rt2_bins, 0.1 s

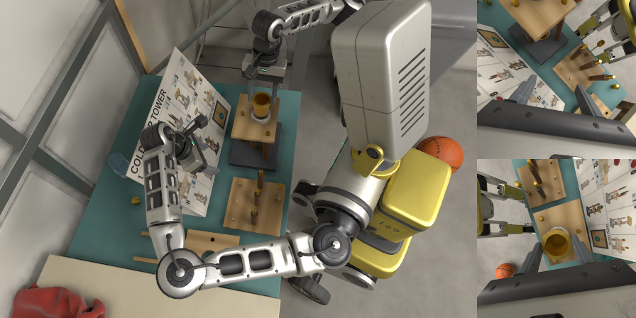R 373 -78 282, -8 24 -97, 95 32 0, 56. L 414 144 227, -25 -39 -88, -84 55 0, 76. Base. Camera 112 405 971, 28 -36 -89, -85 -53 -5

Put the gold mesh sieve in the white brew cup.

0 128 128 126 128 128 128 148 128 128 128 128 128 128 79 128 128 128
